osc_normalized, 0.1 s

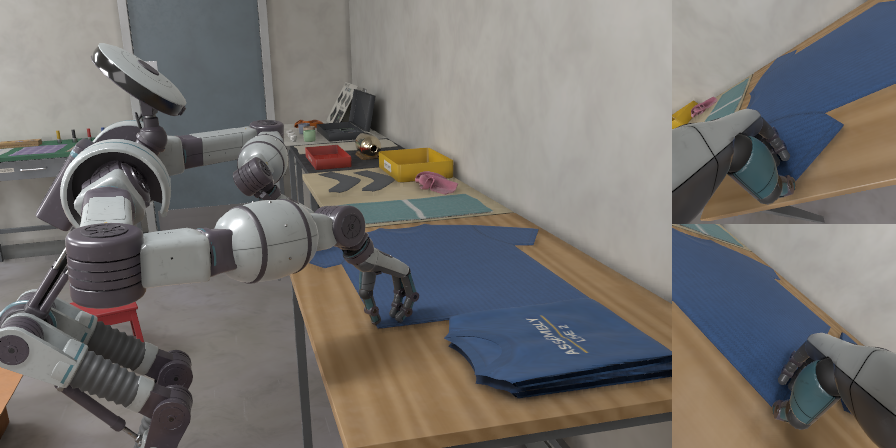R 649 -466 22, 0 0 -100, 97 25 0, 28, tips 22 34 153, 30 82 154, 6 82 154. L 540 32 21, 0 0 -100, -98 -21 0, 27, tips 21 -34 153, 30 -82 154, 6 -82 154. Base. Camera 309 -1713 608, 18 94 -28, 98 -20 -5

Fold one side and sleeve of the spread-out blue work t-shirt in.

[-0.001, 0.000, -0.014, 0.000, 0.000, 0.000, 0.53, 0.000, 0.000, 0.000, 0.000, 0.000, 0.000, 0.000, 0.000, 0.000, 0.000, 0.001, -0.002, 0.000, 0.000, 0.000, 0.52, 0.000, 0.000, 0.000, 0.000, 0.000, 0.000, 0.000, 0.000, 0.000, 0.000, 0.000, 0.000]
